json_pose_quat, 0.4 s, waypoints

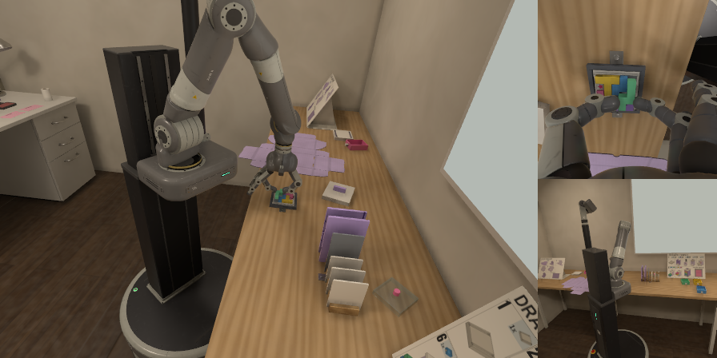R 255 283 42, 0 0 -100, -82 -57 0, 19, tips 0 -24 158, 30 108 169, 0 19 161, -30 108 169. Base. Camera 815 -460 655, -55 66 -52, 75 66 6
{"arm": {"position": [0.255, 0.283, 0.042], "rotation": [0.000, 0.886, -0.464, -0.001], "gripper": 0.019, "thumb": [0.000, -0.024, 0.158], "index": [0.030, 0.108, 0.169], "middle": [0.000, 0.019, 0.161], "ring": [-0.030, 0.108, 0.169]}, "base": [0.000, 0.000, 0.000]}

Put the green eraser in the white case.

{"arm": {"position": [0.253, 0.283, 0.040], "rotation": [0.000, 0.886, -0.463, 0.001], "gripper": 0.004, "thumb": [0.000, -0.021, 0.157], "middle": [0.000, 0.014, 0.158]}}
